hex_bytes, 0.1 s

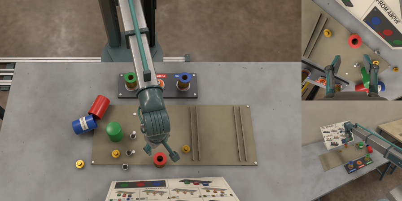R 1 1051 310, 0 100 1, -77 1 -64, 62. Base. Camera 1167, -2 91 42, 100 2 0

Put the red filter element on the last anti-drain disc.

843819863800800800596800800800
